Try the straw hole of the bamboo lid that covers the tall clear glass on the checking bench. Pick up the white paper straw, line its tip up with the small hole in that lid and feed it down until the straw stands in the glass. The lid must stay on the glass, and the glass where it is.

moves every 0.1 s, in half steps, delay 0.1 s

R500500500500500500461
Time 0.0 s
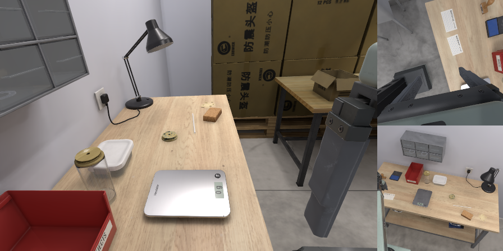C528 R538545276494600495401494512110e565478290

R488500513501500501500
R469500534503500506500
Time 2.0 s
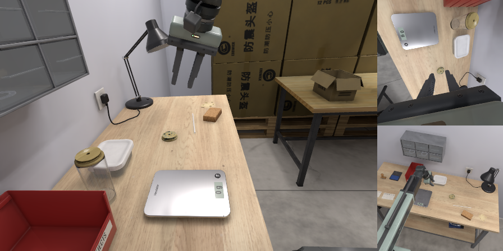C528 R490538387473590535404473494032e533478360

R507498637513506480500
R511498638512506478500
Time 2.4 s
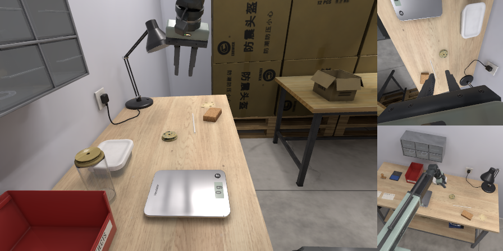C528 R492538416488590543401489496032e524478380

R522492624509504484500
R522492605509502487500
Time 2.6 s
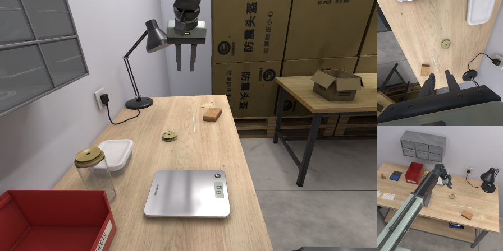C528 R494537429494589546400495497032e522478390

R520492581508500491500
R514492559505500494500
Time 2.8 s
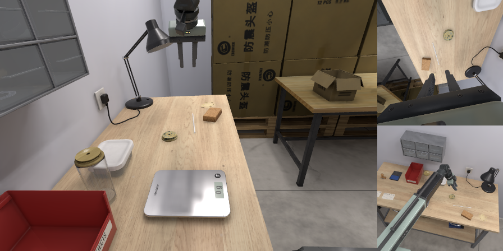C528 R496536439497588548400498497032e522478397

R508494535
hold
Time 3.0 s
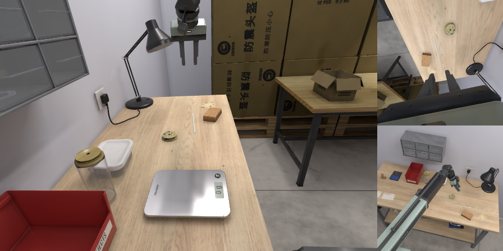C528 R497536443498587549400500497032e522478400

R500498503503500500500
hold
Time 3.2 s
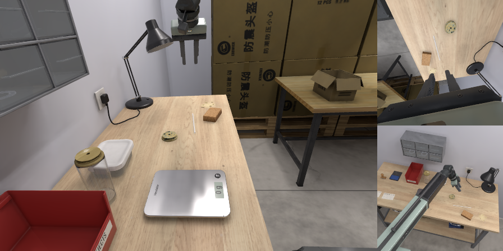C528 R497536443498587550400500497032e522478400

hold
hold
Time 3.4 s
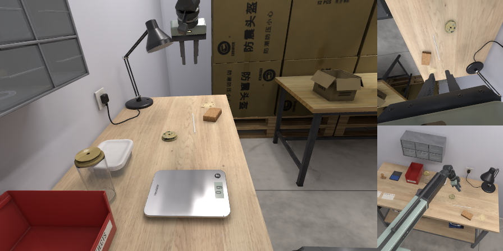C528 R497536443498587550400500497032e522478400

hold
R501500499
R500506500
R500514500e499512501
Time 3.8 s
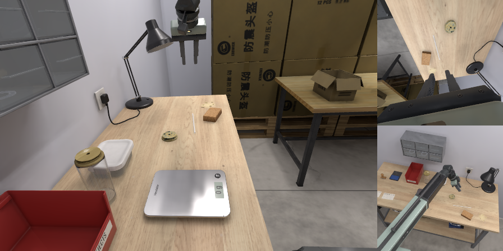C528 R497536443498587550400500497032e522478400

R500522500e499522501
R500530500e499530501
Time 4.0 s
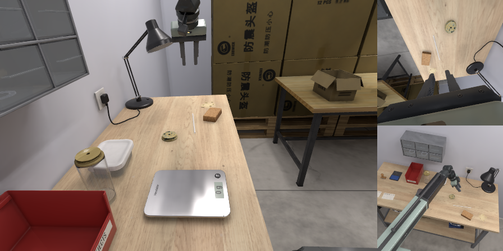C528 R497538443498587550400500497032e522480400

R500540500e499538501
R500548500e499544504
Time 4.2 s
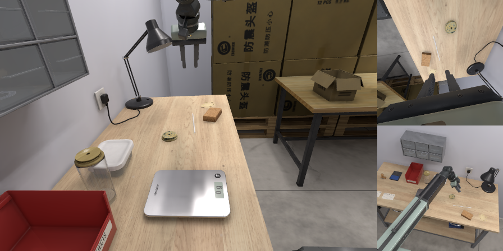C528 R497541443498587550400500497032e522484400

R500556500e499546507
R500560500e499546510
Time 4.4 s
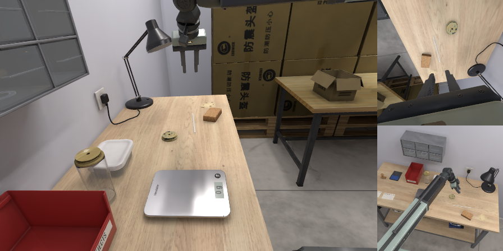C528 R497546443498587550400500497032e522489400

R500558500e499546507
R500556500503500500500e499546504
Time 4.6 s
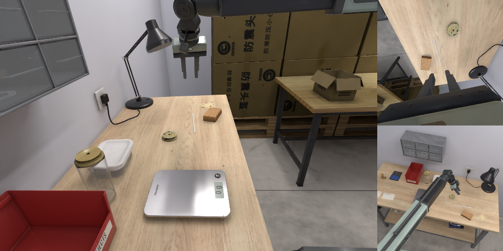C528 R497552443498587548400500497032e521494401

R501554499e499546501
R500554500e500546500
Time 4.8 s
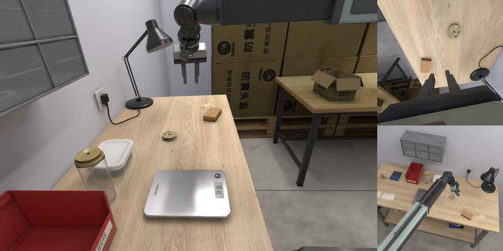C528 R497557443498588548400500497032e522499401

R500552500e500546500
R500552500e499546501
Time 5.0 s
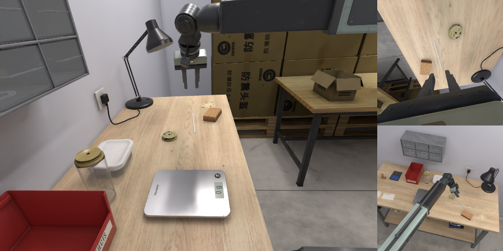C528 R497562443498588548400500497032e521504401

R500554500e500546500
R500554500e499546501
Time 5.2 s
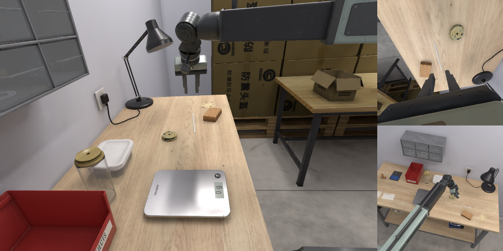C528 R497567443498587548400500497032e522509401

R500554500e499546501
R500556500e500546503
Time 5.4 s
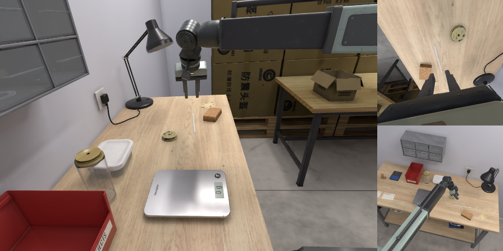C528 R497572443498588548400500497032e521514401

R500556500e499546501
R500554500e499546501
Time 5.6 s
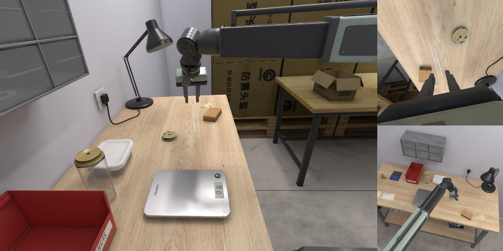C528 R497577443498588548400500497032e521519401

R501552499e499546499
R500554500e500546500
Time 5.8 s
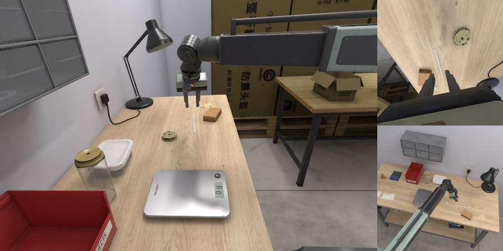C528 R497582443498588548400500497032e522524401

R500554500e499546501
R500554500e499546501
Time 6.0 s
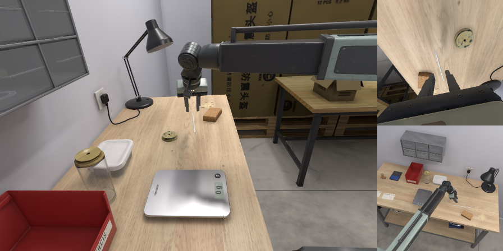C528 R497587443498588548400500497032e521529401

R500554500e500546500
R500554500e499546501
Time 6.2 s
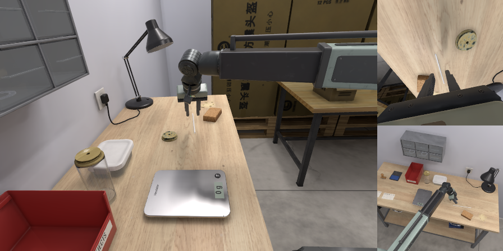C528 R497592443498588548400500497032e522534401

R500554500e499546501
R500550500e499546499
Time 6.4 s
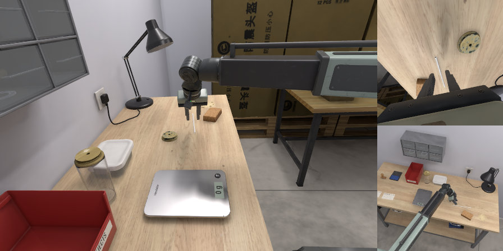C528 R497597443498588548400500497032e522539401

R500544500e500546494
R500534500e500538494
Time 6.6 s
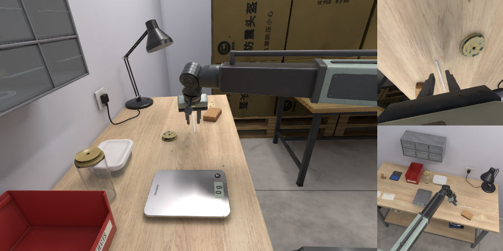C528 R497602443498587549400500497032e522544401

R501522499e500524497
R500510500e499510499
